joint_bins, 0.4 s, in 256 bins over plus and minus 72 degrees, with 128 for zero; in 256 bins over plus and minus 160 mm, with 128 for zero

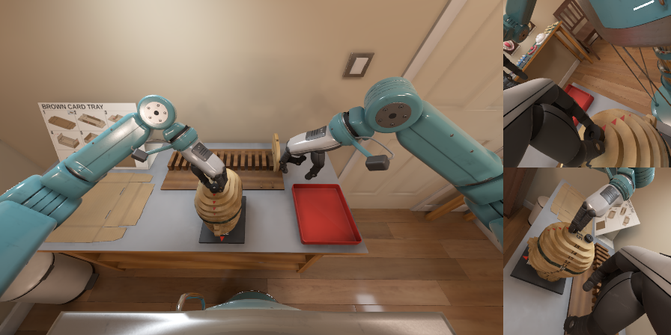R joints 64 46 -49 123 82 -79 -2, 400 -115 292, 0 0 -100, 35 94 0, 27, tips 15 18 124, 15 76 126, 6 44 74. L joints 62 35 -52 105 97 -89 -51, 392 104 238, 0 0 -100, 38 93 0, 9, tips 15 -30 124, 16 -63 125, 6 -44 70. Torso joints 368. Base. Head 0 49. Camera 127 0 621, 66 0 -75, 0 -100 0

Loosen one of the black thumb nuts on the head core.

128 128 128 128 128 128 128 72 128 128 128 128 128 128 128 128 128 123 135 130 140 116 140 156 0 129 132 131 127 124 132 128 128 125 128 128 128 128 128 128
